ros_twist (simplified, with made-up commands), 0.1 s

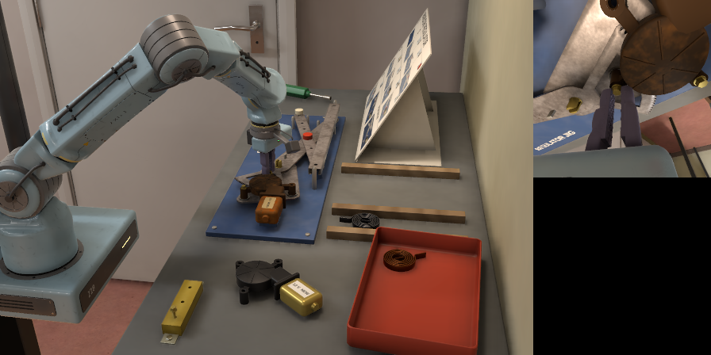R 473 322 54, 0 0 -100, -42 -91 0, 9. Base. Camera 769 -1006 727, -19 87 -46, 98 20 -4

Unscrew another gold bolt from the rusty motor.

twist: {linear: {x: 0.000, y: 0.000, z: 0.000}, angular: {x: 0.00, y: 0.00, z: 0.00}}
gripper: {position: 0.020}
cmd_vel: {linear: {x: 0.000, y: 0.000}, angular: {z: 0.00}}
